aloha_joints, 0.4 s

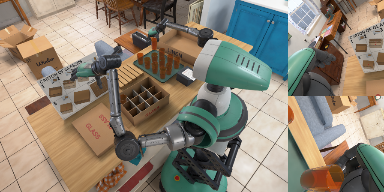R joints 107 52 -106 50 88 -49 -13, 680 -517 157, 4 -34 -94, 99 14 0, 33, tips 15 13 124, 15 78 125, 6 44 67, -9 40 59, -21 39 53. L joints 99 51 -37 98 55 -107 35, 526 307 455, 27 5 -96, -95 -17 -27, 96, tips 15 12 123, 21 -106 124, 4 -106 125, -13 -107 122, -28 -104 102. Torso joints 257. Base. Camera -34 664 1029, 39 -53 -75, -84 -54 -5
[1.721, 0.886, -0.651, 1.716, 0.958, -1.860, 0.606, 1.00, 0.015, 0.012, 0.123, 0.021, -0.106, 0.124, 0.004, -0.106, 0.125, -0.013, -0.107, 0.122, -0.028, -0.104, 0.102, 1.875, 0.900, -1.852, 0.866, 1.537, -0.855, -0.228, 0.34, 0.015, 0.013, 0.124, 0.015, 0.078, 0.125, 0.006, 0.044, 0.067, -0.009, 0.040, 0.059, -0.021, 0.039, 0.053, 0.257, 0.000, 0.000, 0.000]

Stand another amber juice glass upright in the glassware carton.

[1.722, 0.886, -0.650, 1.716, 0.958, -1.860, 0.605, 1.00, 0.015, 0.012, 0.123, 0.021, -0.106, 0.124, 0.004, -0.106, 0.125, -0.013, -0.107, 0.122, -0.028, -0.104, 0.102, 2.024, 0.956, -1.880, 1.164, 1.415, -0.983, -0.016, 0.19, 0.015, 0.028, 0.122, 0.016, 0.062, 0.123, 0.006, 0.044, 0.063, -0.010, 0.041, 0.057, -0.021, 0.040, 0.053, 0.257, 0.000, 0.000, 0.000]
